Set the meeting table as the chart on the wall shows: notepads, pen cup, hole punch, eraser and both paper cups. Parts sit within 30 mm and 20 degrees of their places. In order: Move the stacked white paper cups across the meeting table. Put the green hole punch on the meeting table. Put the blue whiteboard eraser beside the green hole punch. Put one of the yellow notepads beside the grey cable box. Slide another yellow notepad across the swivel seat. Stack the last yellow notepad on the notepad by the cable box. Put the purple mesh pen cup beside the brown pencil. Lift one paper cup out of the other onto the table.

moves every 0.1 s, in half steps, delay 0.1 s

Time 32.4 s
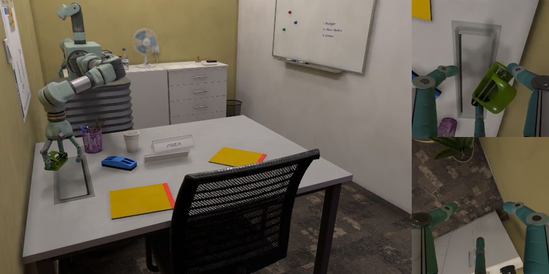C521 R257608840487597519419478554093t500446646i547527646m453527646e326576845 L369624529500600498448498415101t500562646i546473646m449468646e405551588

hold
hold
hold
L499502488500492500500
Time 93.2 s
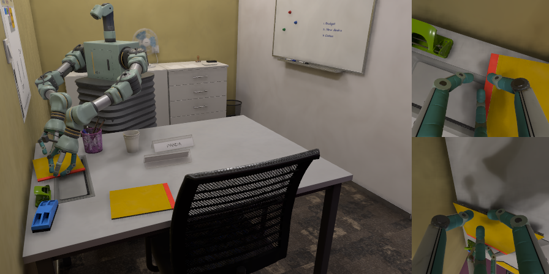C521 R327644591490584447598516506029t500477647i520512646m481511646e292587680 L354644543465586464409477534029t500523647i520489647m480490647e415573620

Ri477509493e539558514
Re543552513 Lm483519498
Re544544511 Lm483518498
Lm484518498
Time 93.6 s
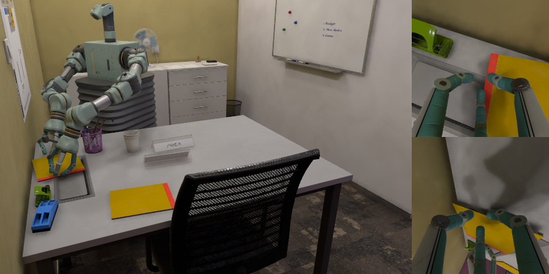C521 R327644591490584447598516507029t500477647i519511646m481511646e298599684 L354645543465586464409477534030t500523647i520489647m479489647e415573620

hold
L484498519
Ri479510494
hold
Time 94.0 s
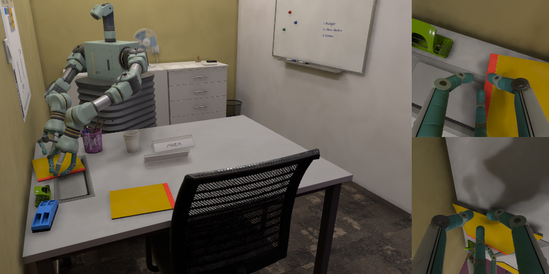C521 R327644591490584447598516506028t500477647i519511646m481511646e299601685 L354645543465586464409477534030t500523647i520489647m479489647e415573620

hold
Ri479510493 Lm485518498
R510492497 L486498516
R505492505 L490498511m485517498
R502492514 L494498502m486517498
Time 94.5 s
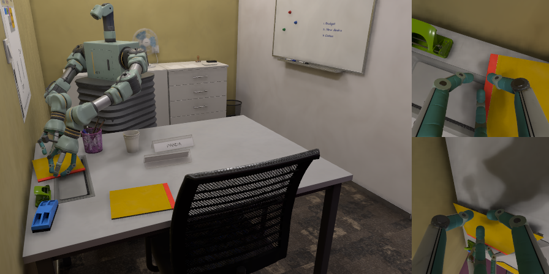C521 R327644591490584446598516506028t500477647i519511646m481511646e299601685 L354645543465586464409477534030t500523647i520489647m479489647e415573620

R497492519i481510494 L498496494
R494494522i484509495 L501496489
R490496525i488509496 L505496488m490512498
R490488523i492506497 L507490488m493508498
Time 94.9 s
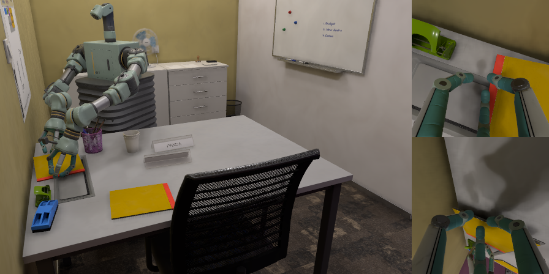C521 R325644595491583445599515506028t500477647i505520643m481511646e295604688 L355645540464587465409476533034t500523647i520489647m471500646e410575620

R492468517i497503499 L507476494m497504499
R496440509i505498502 L504460501m502498500
R497414505i514492504 L502444506m510488502
R499394502i515492504 L502434506m511486502
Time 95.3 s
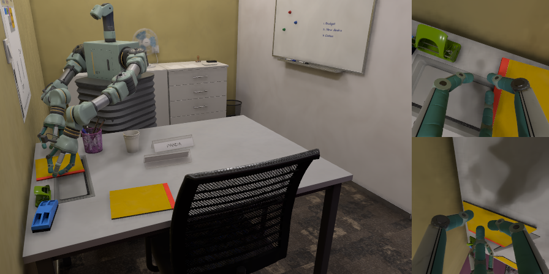C521 R324638597491583445599515506029t500477647i505522643m481511646e293604688 L356641539464587466409475533035t500523647i520489647m469502645e409573620

R499382502 L501424504m509490501
R499376502i507495501 L499416504m505495500
R499376504 L499412504
R499376504i502498501 L500412506
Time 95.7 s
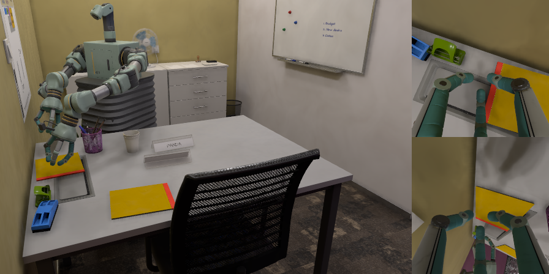C521 R324617597491583445599515506029t500477647i519513646m481511646e292596684 L356628538464587466409475533030t500523647i520489647m480489647e413566619

R499378504 L502412506
R499376504 L499412504
R502374508 L499412504
R506372513e503408479 L499414504
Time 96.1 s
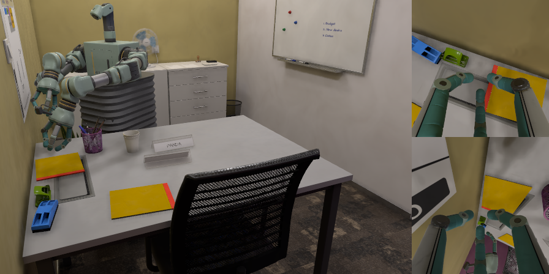C521 R324596597491583445599515506029t500477647i520512647m481511646e293583679 L356613538464587466409475533030t500523647i520489647m480488647e415557619

R510370522e495396483 L499414504
R517370531500498500500e485380490 L499414504
R521374538500496500500e485378498 L499418504e480478501
R522384542e490390503 L499428504e476462504
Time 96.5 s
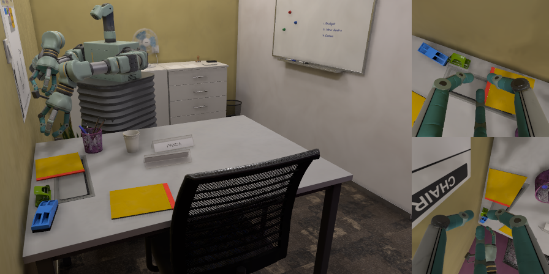C521 R327573600491583445599515507029t500477647i520512647m481511646e292565676 L356598538464587466409475533030t500523647i520489647m480488647e414549619

R523410539500496500500e495410505 L499444504e479472506
R521438534e496432507 L499458504e478476504
R514468521e497462505 Le482494501
R505486511
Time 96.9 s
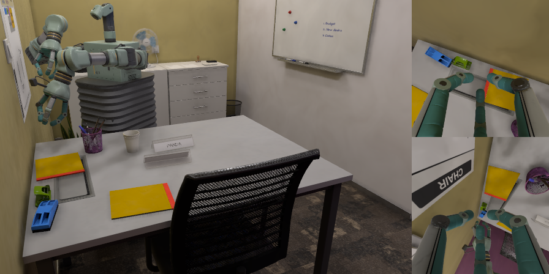C521 R331558607492583445598516509029t500477647i520512647m481511646e289547677 L356589538464587466409475533030t500523647i520489647m480488647e413543620

hold
hold
L500496506
hold
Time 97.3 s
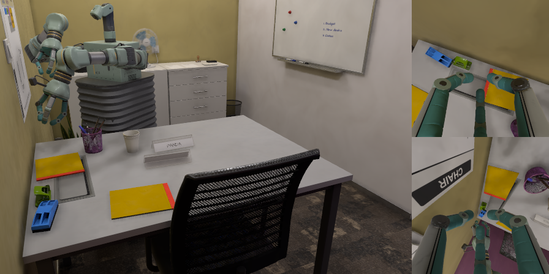C521 R331557607492583445598515509029t500477647i520512647m481511646e289544678 L356589538464587466409475533030t500523647i520489647m480488647e412543620

hold
R497496505
hold
hold
hold
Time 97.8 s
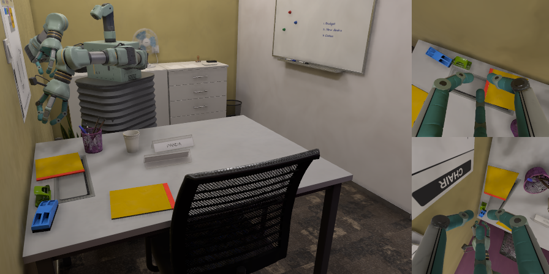C521 R331557607492583445598515509029t500477647i520512647m481511646e289544678 L356589538464587466409475533030t500523647i520489647m480488647e412542620

R500498506
R500502506 L500500506
R499512504e502520499 L500510506e489520499
R499526504e504534499 L502526506e489536499
R499542504e504550499 L501542504e487552499
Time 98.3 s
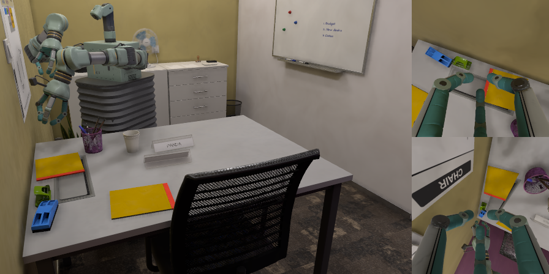C521 R331558607492583445598515509029t500477647i520512647m481511646e288545678 L356589538464587466409475533030t500523647i520489647m480488647e413543620

R499554504e503560497 L501554504e489558499
R499556502e501562498 L499556504e491560498
R499550504e501558498 L500550506e491554498
R499540504e504550499 L500540506e489550499
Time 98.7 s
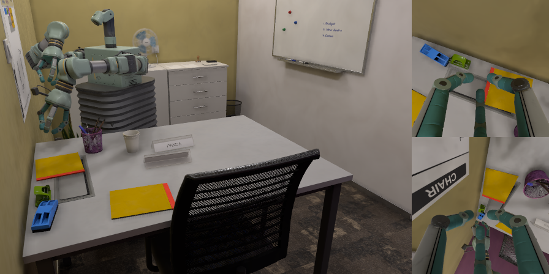C521 R331569607492583445598515509029t500477647i520512647m481511646e288557678 L356600538464587466409475533030t500523647i520489647m480488647e413554620

R499540504e504548499 L500538506e487548499
R499542504e504550499 L500542506e487552499
R501546504e504554499 L499544504e487554499
R499544504e504554499 L501546504e487552499
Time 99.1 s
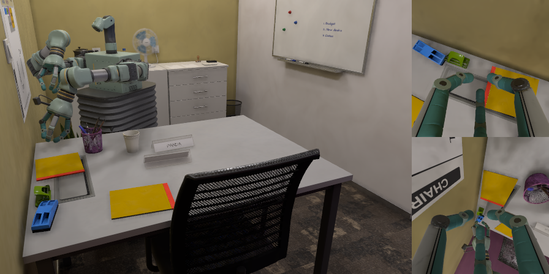C521 R331576607492583445598515509029t500477647i520512647m481511646e288563678 L356607538464587466409475533030t500523647i520489647m480488647e413560620

R499546504e504556499 L501546504e489554499
R499544504e504552499 L501544504e489552499
R499540504e504548499 L499538504e489550499
R501536504e504544499 L500536506e489546499
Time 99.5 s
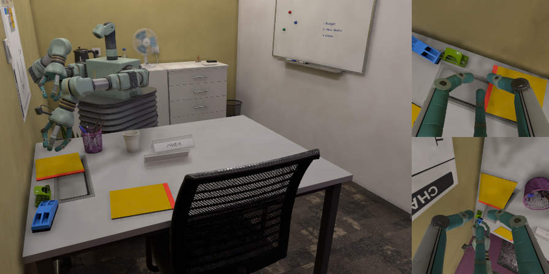C521 R331586607492583445598515509029t500477647i520512647m481511646e288573678 L356617538464587466409475533030t500523647i520489647m480488647e413571620

R499538504e504548499 L500540506e489548499
R499536504e506544498 L500536506e487546499
R499526502e506536498 L499524504e485538500
Re506522498 L499510504e484522500
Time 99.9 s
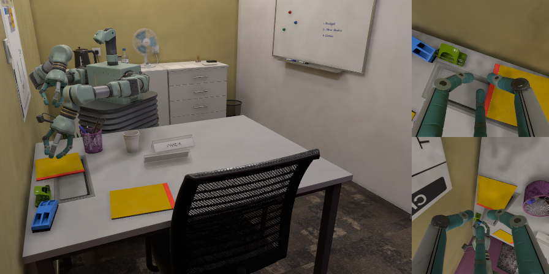C521 R331592607492583445598515509029t500477647i520512647m481511646e288579678 L356624538464587466409475533030t500523647i520489647m480488647e413577620

L499498504
hold
hold
hold
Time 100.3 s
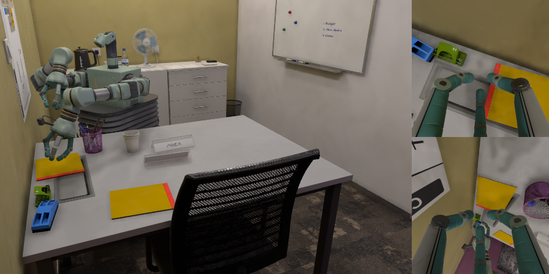C521 R331594607492583445598515509029t500477647i520512647m481511646e289581678 L356625538464587466409475533030t500523647i520489647m480488647e412579620

hold
hold
B500500503
B500500509
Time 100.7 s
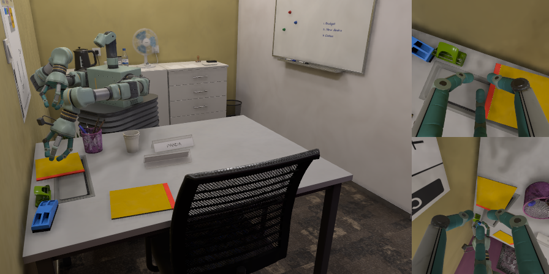C521 R331594607492583445598515509029t500477647i520512647m481511646e289581678 L356625538464587466409475533030t500523647i520489647m480488647e412579620

B500500515
R501498504 B500499521
B500499526
B500499532
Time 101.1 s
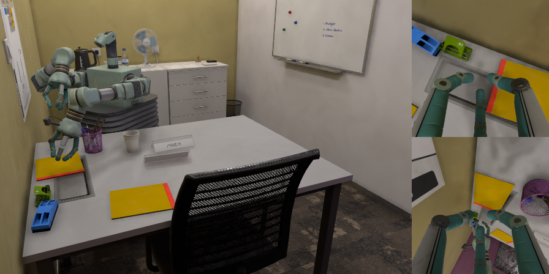C521 R336594606494583445598515512029t500477647i520512647m481511646e291581675 L363625538465587464408475529030t500523647i520489647m480488647e417579622

B500499537
B500499543
B500499548
B500499553
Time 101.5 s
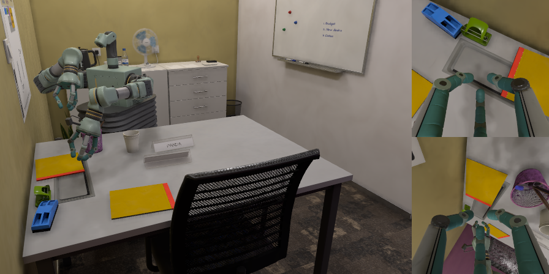C521 R352594604501583444596515524029t500477647i520512647m481511646e301581665 L388625539470587461405475518030t500523647i520489647m480488647e433579630

B500498557
B500498562
B500498566
B500498570
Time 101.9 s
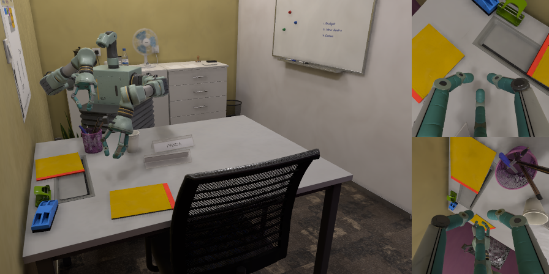C521 R372594603508583445592515537029t500477647i520512647m481511646e311581658 L416625545476587457403475505030t500523647i520489647m480488647e446579640

B500498574
B500498578
B500498581
B500498583
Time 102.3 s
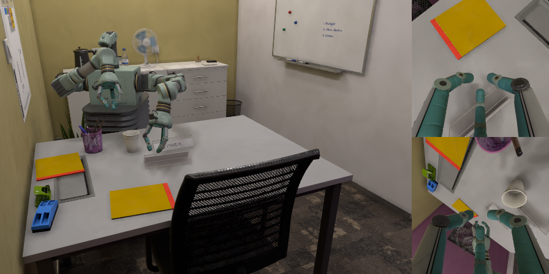C521 R401594608520583448582515555029t500477647i520512647m481511646e330581649 L456625560485587453404475484030t500523647i520489647m480488647e466579659

B500498585
B500497587
B500497589
B500497591
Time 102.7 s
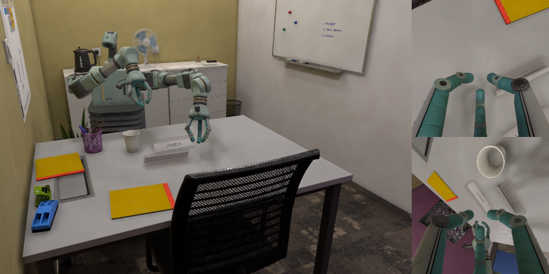C521 R432594620531583454566515573029t500477647i520512647m481511646e353581644 L497625587497587450411475462030t500523647i520489647m480488647e483579685

B500498592
B500498592
B500498592
B500497593
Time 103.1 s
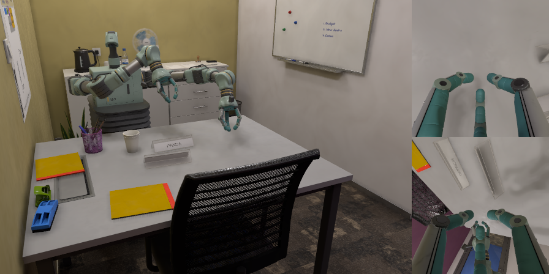C521 R464594645543583465542515589029t500477647i520512647m481511646e385581645 L536625632511587451426475438030t500523647i520489647m480488647e495579726

B500497592
B500497591
B500498589
B500498588
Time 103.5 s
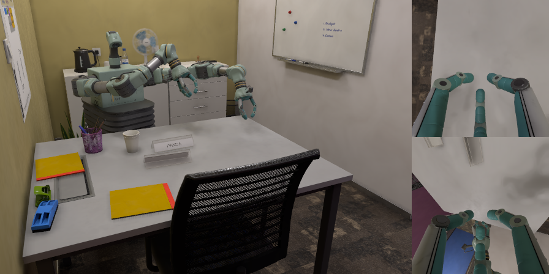C521 R486594674551583477518515597029t500477647i520512647m481511646e410581654 L559625679523587456444475421030t500523647i520489647m480488647e495579760

B500498586
B500497584
B500498582
B500498578
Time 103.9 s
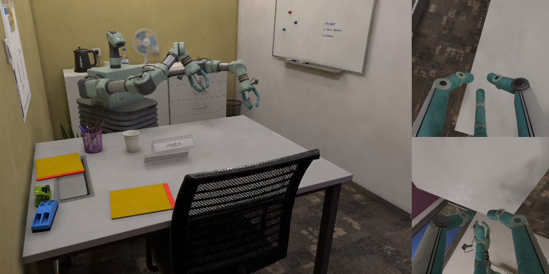C521 R499594705555583490494515599029t500477647i520512647m481511646e430581667 L569625728533587463465475410030t500523647i520489647m480488647e487579791

B500498575
B500498571
B500498568
B500498563
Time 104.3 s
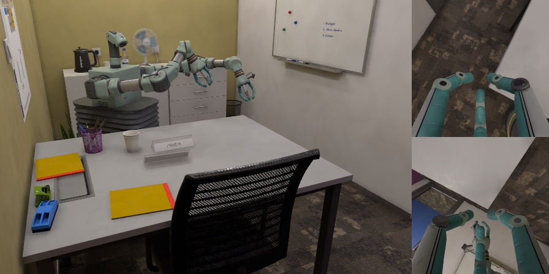C521 R504594731556583501476515596029t500477647i520512647m481511646e441581678 L568625767540587470482475405030t500523647i520489647m480488647e478579809

B500498559
B500499554
B500499549
B500499544
